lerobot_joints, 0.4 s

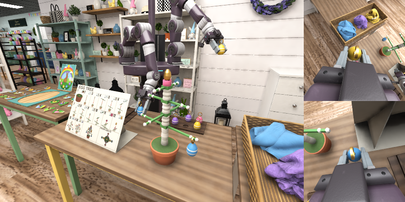R joints -35 46 30 88 83 -35 -25, 505 -34 910, 57 -29 -77, -47 -88 -1, 40. L joints 48 -5 -6 145 -92 -17 76, 353 412 1224, 68 30 -67, 41 -91 0, 40. Torso joints 795. Base. Camera 1261 77 1269, -93 -6 -36, -6 100 -1
{"right_j1.pos": -34.6, "right_j2.pos": 46.4, "right_j3.pos": 29.6, "right_j4.pos": 87.8, "right_j5.pos": 82.7, "right_j6.pos": -34.6, "right_j7.pos": -25.1, "right_grip.pos": 42, "left_j1.pos": 47.8, "left_j2.pos": -4.6, "left_j3.pos": -6.3, "left_j4.pos": 145.1, "left_j5.pos": -92.0, "left_j6.pos": -17.5, "left_j7.pos": 75.7, "left_grip.pos": 42, "t1.pos": 795.3, "forward.pos": 0.0, "left.pos": 0.0, "turn_left.pos": 0.0}

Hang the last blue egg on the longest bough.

{"right_j1.pos": -32.0, "right_j2.pos": 51.7, "right_j3.pos": 23.8, "right_j4.pos": 84.4, "right_j5.pos": 95.2, "right_j6.pos": -37.4, "right_j7.pos": -31.7, "right_grip.pos": 32, "left_j1.pos": 47.8, "left_j2.pos": -4.6, "left_j3.pos": -6.3, "left_j4.pos": 145.1, "left_j5.pos": -92.0, "left_j6.pos": -17.5, "left_j7.pos": 75.8, "left_grip.pos": 32, "t1.pos": 795.4, "forward.pos": 0.0, "left.pos": 0.0, "turn_left.pos": 0.0}
